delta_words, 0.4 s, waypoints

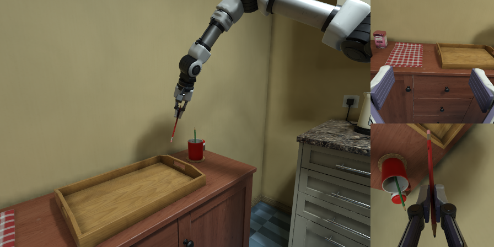R -34 147 851, -25 90 36, -95 -29 7, 6. L -75 91 3, -60 7 80, 80 -5 60, 96. Camera 412, -1 22 98, 100 2 0

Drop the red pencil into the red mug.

R right 85 down 15 away 102 tipaway 22 ccw 13 tipright 9 close 6 L away 1 tipaway 0
